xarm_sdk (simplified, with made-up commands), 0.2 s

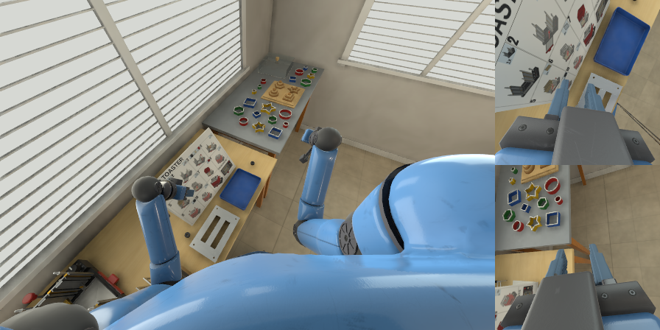R 511 -423 330, 62 -29 -73, -59 -78 -19, 40. L 454 142 234, 32 -26 -91, -51 -86 7, 30. Base. Camera 100 -22 874, 54 -15 -83, -27 -96 0
right.set_servo_cartesian([510.7, -423.3, 329.9, -165.6, -41.1, -46.7])
right.set_gripper_position(364)
left.set_servo_cartesian([454.0, 142.4, 234.3, 175.6, -23.9, -28.8])
left.set_gripper_position(271)
base.move(0.0, 0.0, 0.0)

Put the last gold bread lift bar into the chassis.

right.set_servo_cartesian([510.2, -421.6, 330.9, -165.7, -41.2, -46.6])
left.set_servo_cartesian([453.8, 144.0, 234.4, 175.5, -24.0, -28.7])
base.move(0.1, -0.6, 0.0)
